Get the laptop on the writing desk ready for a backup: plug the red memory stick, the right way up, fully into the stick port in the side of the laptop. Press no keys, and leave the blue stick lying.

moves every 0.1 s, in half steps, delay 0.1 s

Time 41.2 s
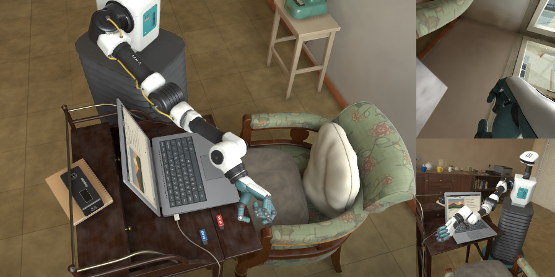C551 R533750371490549413600505492019t516523606i517571608m506543574r490540566l478539560e466726477

R464546513551502497500
R460544518552502495500
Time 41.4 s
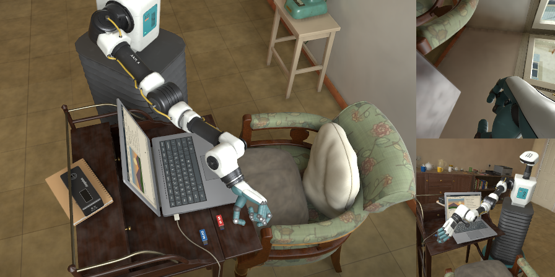C551 R529758372490566425600506492019t516523606i517571608m506543574r490540566l478539560e464723474

R453542521552500495500
R448538525551498494500
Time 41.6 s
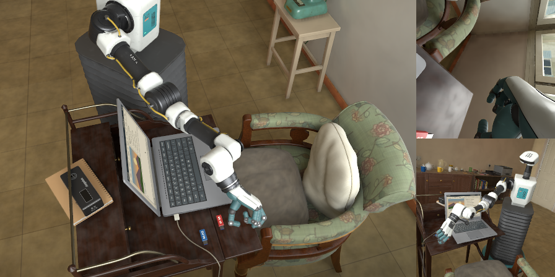C551 R525763374491578438600505493019t516523606i517571608m506543574r490540566l478539560e462721471

R446532528551496494500
R445526532549496493500
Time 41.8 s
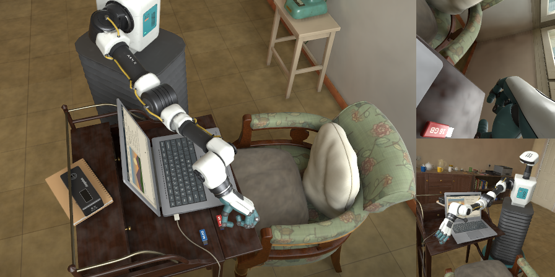C551 R522766376493585448600505494019t516523606i517571608m506543574r490540566l478539560e461720469

R444518534549496493500
R448512535542494493500
